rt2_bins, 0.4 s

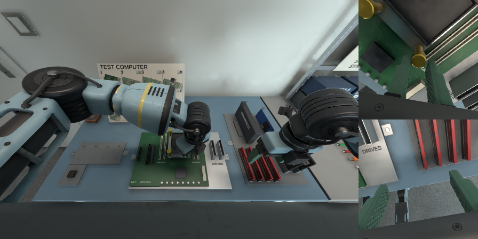R 325 -271 158, 0 0 -100, 1 -100 0, 84. L 384 -46 74, 0 1 -100, 56 -83 -1, 22. Base. Head 0 50. Camera 179 1 525, 64 0 -77, 0 -100 0

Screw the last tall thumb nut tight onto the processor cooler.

0 128 128 128 128 128 128 61 135 138 128 128 128 128 207 128 128 128 128 128
